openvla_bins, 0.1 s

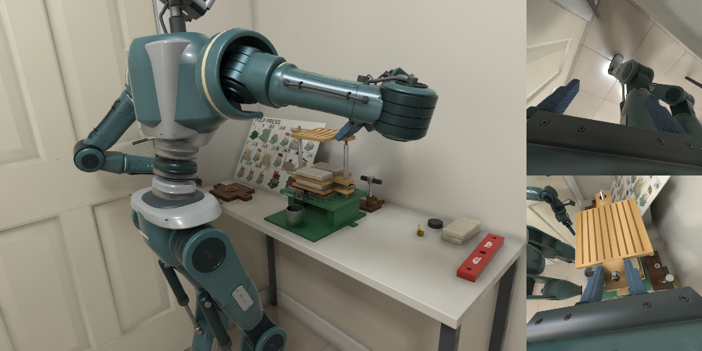R 232 -116 968, -43 49 76, 77 -25 59, 33. L -264 172 1253, 11 97 20, 82 3 -57, 110. Base. Camera 1239, -7 -95 -30

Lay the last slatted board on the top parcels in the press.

128 134 130 128 128 128 0 128 128 128 128 128 128 255 128 128 128
